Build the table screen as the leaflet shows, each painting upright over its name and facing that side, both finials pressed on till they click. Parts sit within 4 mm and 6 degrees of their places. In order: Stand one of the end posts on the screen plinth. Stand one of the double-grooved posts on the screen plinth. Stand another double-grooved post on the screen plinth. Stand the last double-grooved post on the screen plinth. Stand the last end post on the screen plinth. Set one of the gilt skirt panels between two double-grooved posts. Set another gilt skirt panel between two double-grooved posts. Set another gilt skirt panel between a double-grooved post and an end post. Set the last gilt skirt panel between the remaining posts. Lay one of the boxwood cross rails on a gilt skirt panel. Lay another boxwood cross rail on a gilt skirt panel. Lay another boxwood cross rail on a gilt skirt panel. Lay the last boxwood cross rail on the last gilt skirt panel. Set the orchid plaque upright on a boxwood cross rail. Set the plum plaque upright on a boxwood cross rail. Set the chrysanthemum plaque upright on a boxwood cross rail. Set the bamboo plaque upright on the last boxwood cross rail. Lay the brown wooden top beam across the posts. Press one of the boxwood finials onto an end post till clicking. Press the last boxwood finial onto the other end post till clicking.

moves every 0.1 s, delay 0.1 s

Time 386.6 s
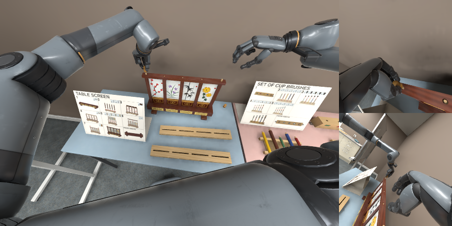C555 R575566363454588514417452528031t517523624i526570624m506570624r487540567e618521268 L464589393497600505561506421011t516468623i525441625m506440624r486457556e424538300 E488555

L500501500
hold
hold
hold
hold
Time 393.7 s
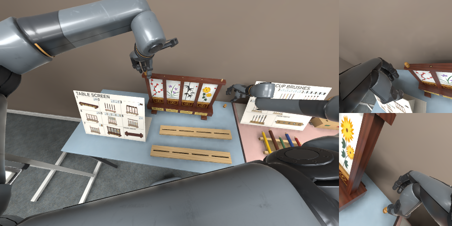C555 R605644385494599510491490599042t516517624i526576624m506576625r487540567e616550285 L471575362496600506561507421035t517478624i526428625m506427624r487460567e411527293 E488555

R511539517496515496500
R508529514497512497500
R505519509498508498500
R502509505499504498500
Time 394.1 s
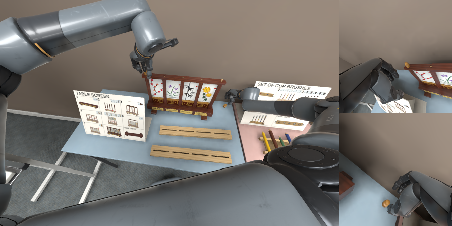C555 R610659391500600504511496599042t516517624i526576624m506576625r487540567e610560293 L471575361496600506561507421035t517478624i526428625m506427624r487460567e411527293 E488555

hold
hold
hold
hold
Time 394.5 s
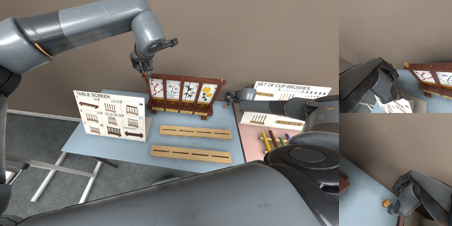C555 R610661392502600504513496599042t516517624i526576624m506576625r487540567e610561294 L471575362496600506561507421035t517478624i526428625m506427624r487460567e411527293 E488555

hold
hold
R500504500
R501509500
R501515500500501501500
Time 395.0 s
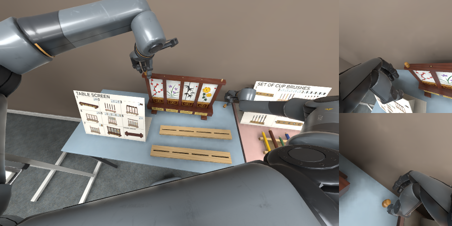C555 R610663392502600504513496599042t516517624i526576624m506576625r487540567e609562295 L471575362496600506561507421035t517478624i526428625m506427624r487460567e411527294 E488555

R501520500t500504500i500498500m500497500
R500520500t500510500i499492500m500492500
R500516500t500513500i499489500m500488500
R500511500t500512500i499489500m500488500
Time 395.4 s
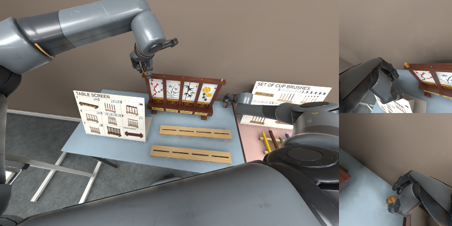C555 R611671392501600504514496599027t516525624i526569625m506569625r487540567e606570295 L471575362496600506561507421035t517478624i526428625m506427624r487460567e411527293 E488555

R500507500t500502500i500497500m500498500
Rt501508498i500496499m500496499r500500499
Rt502520493i499490497m500490496r500500497
Rt504532487i499484495m500484493
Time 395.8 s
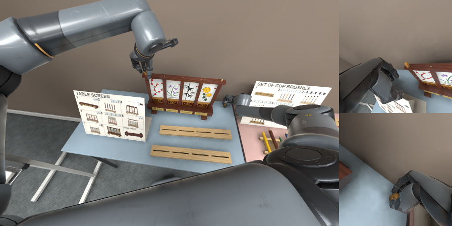C555 R611673392501600504514496599012t517534622i525563624m506562624r487540566e605572295 L471575362496600506561507421035t517478624i526428625m506427624r487460567e411527293 E488555

Ri499485495r500500497
Ri499485495m500484493r500500497
Rt503524489i499487495m500485493r500500497
Rt502516494i499491497m500488495r500500497
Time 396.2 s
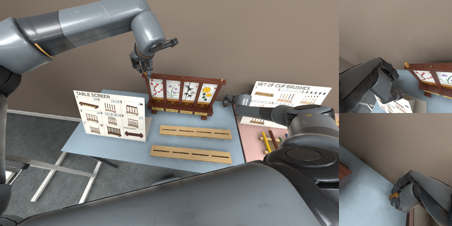C555 R611673392501600504514496599009t517536622i525561624m506563624r487540562e605572295 L471575362496600506561507421035t517478624i526428625m506427624r487460567e411527293 E488555

Rt502513496i499492498m500490496r500500497
Rt502512496i499493498m500491496
Rt502511496i500494498r500501497
R500497499t502511496m500492497
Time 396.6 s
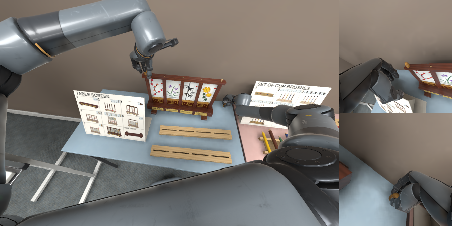C555 R611673392501600504514496599010t516535623i525561624m506562624r487540559e605572295 L471575362496600506561507421035t517478624i526428625m506427624r487460567e411527293 E488555

R500492499t502510497i500495498m500493497
R500484500t502511497r500501499
R500479500t502512496m500493497r500502499
R500480500
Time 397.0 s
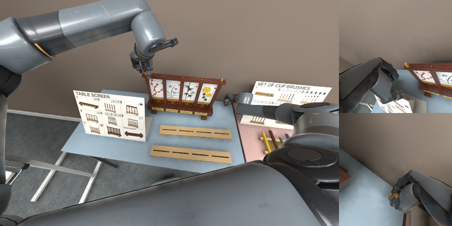C555 R611668392501600504514496599011t517534623i525561624m506562624r487542557e607568295 L471575362496600506561507421035t517478624i526428625m506427624r487460567e411527293 E488555

R499484500
R500492499
hold
Rt501513496i500493498m500492497
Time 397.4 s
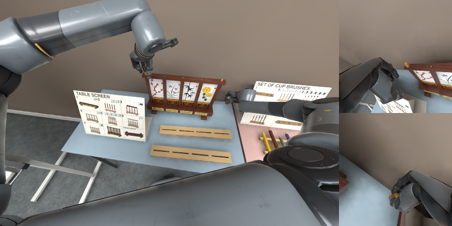C555 R611663392501600504514496599011t517535623i525562624m506562624r486543556e609562294 L471575362496600506561507421035t517478624i526428625m506427624r487460567e411527293 E488555

hold
R499498500
R499492500
R498484500
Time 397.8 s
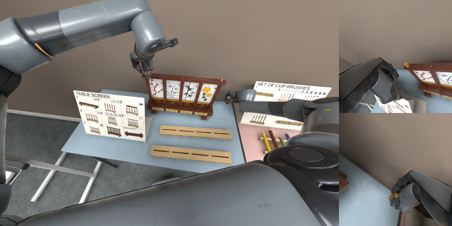C555 R611661392501600504514496599011t517535623i525561624m506562624r486543556e610561294 L471575362496600506561507421035t517478624i526428625m506427624r487460567e411527293 E488555

R496473497
R494462494500499499500t502512496i500494498
R490454490
R486450488500499500500t502514495i499493498m500491496
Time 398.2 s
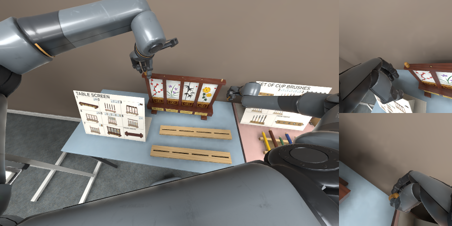C555 R608646390502600504513495599011t517535623i525561624m506562624r486543556e614548289 L471575362496600506561507421035t517478624i526428625m506427624r487460567e411527293 E488555

R484449489500498500500t502517494i499492497m500490495
R483449492499498499500i499491497
R482450496
R481450500
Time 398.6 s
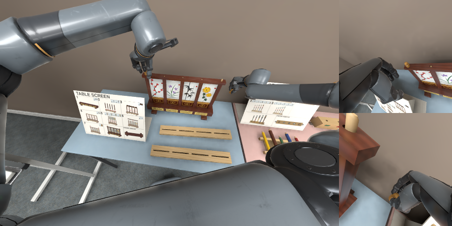C555 R601623387503600505512495599010t517535623i525561624m506562624r486543556e617535283 L471575362496600506561507421035t517478624i526428625m506427624r487460567e411527294 E488555

R480450500
R477453498
R472457491500499499500
R468462485
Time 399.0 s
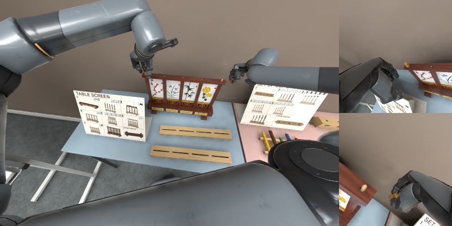C555 R590603385503600505511495599010t517535623i525561624m506562624r486543556e618528278 L471575362496600506561507421035t517478624i526428625m506427624r487460567e411527293 E488555

R465467483500500499500
R464473484501501498500
R469482488501502498500
R476492493501503499500
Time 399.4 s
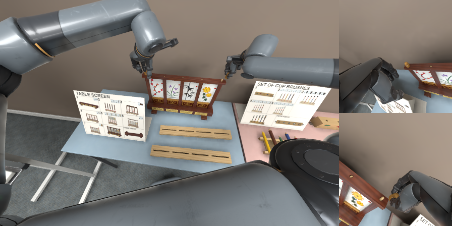C555 R576591378506600506513493599010t517535623i525561624m506562624r486543556e618525276 L471575362496600506561507421035t517478624i526428625m506427624r487460567e411527294 E488555

R485500497
R494504499500501499500
Rt502514495i500494498m500491496
R499501500t501511497i500495499m500492497
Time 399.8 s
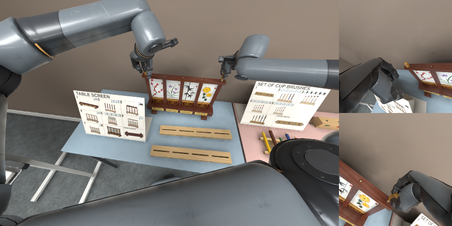C555 R572591377507600507515492599010t517535623i525561624m506562624r486543556e617526277 L471575362496600506561507421035t517478624i526428625m506427624r487460567e411527293 E488555

hold
hold
Rm500493496
Rt501510497
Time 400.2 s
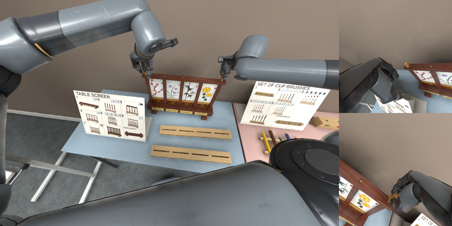C555 R571591378507600507515492599011t517534623i525561624m506562625r486543556e617526277 L471575362496600506561507421035t517478624i526428625m506427624r487460567e411527293 E488555

Rt501509497i500496499m500493497
hold
hold
R500500499m500494497
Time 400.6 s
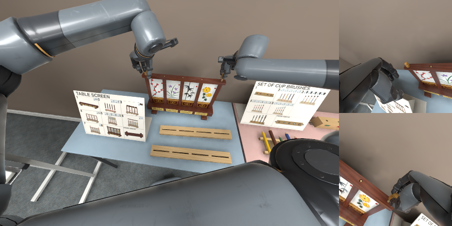C555 R571591378507600507515492599011t517534623i525561624m506562624r486543556e617526277 L471575362496600506561507421035t517478624i526428625m506427624r487460567e411527293 E488555

R501501499500500501500
R502503500
R502504500500499502500
R501504499
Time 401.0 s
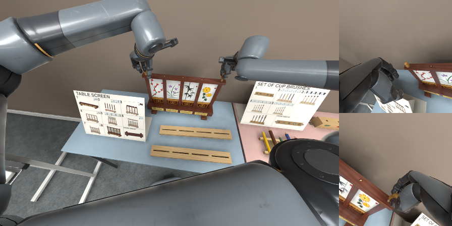C555 R572592378505600507514493599011t517534623i525561624m506562624r486543556e617526277 L471575362496600506561507421035t517478624i526428625m506427624r487460567e411527293 E488555

R501504499
R500505500
R500505500
R500505500
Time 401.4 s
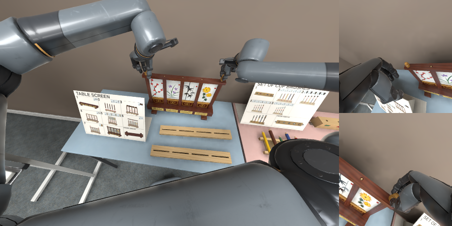C555 R572594377505600507514493599011t517534623i525561624m506562624r486543556e617526277 L471575362496600506561507421035t517478624i526428625m506427624r487460567e411527293 E488555

R500505500
R500505500
R500505500
R500506499t502511497i500494498m500492497
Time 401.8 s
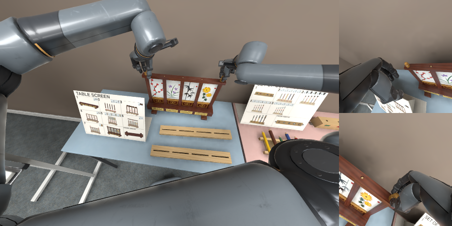C555 R572596378505600507514492599011t516534623i525561624m506562624r486543556e617527278 L471575362496600506561507421035t517478624i526428625m506427624r487460567e411527294 E488555

R501508500500500500500t502513495i500493497m500491496
R501510500t502516495i499492497m500490496
R501512500t503517494m500489496
R501514500t503520493i499491497m500488495
